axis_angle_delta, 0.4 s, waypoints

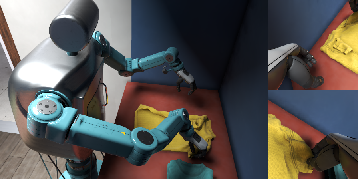R 588 -15 30, 0 0 -100, 92 -39 0, 0, tips 16 41 123, 21 54 125, 7 52 124. L 532 319 122, 0 0 -100, -96 27 0, 42, tips 15 -19 124, 21 -75 125, 4 -75 125. Base. Camera 393 -643 886, -11 77 -63, 99 15 1

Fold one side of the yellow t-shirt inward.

right position: 0.7 2.5 4.2; rotation: 0.00 0.00 1.00 10.7; thumb: 0.5 3.2 -1.8; index: -0.2 -2.5 -1.3; middle: -0.2 -1.1 -0.6
left position: 0.0 0.0 0.0; gripper: 4.2; thumb: 0.0 0.0 0.0; index: 0.0 0.0 0.0; middle: 0.0 0.0 0.0
base: 0.0 0.0 0.0
